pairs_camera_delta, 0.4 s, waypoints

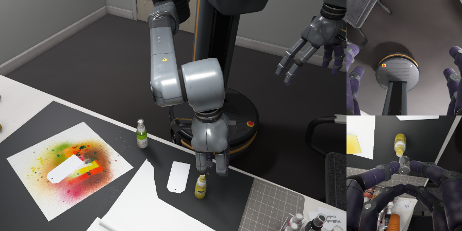R 111 129 700, 19 74 64, 24 -67 70, 13, tips 22 -15 175, 22 17 175, -22 7 171, -22 -6 171. L 415 -136 841, -2 72 69, -95 21 -24, 151, tips 22 88 176, 22 -88 176, -22 -88 176, -22 88 176. Camera 1472, 2 -72 -69

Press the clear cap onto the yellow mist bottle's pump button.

R: position x=-9 y=+7 z=-2 rotation rx=-0.2 ry=+0.7 rz=+2.2 grip=-13 thumb thumb_x=+0 thumb_y=+28 thumb_z=-14 index index_x=+0 index_y=-40 index_z=-23 middle middle_x=+0 middle_y=-28 middle_z=-18 ring ring_x=+0 ring_y=+28 ring_z=-18 | L: position x=+0 y=+0 z=+0
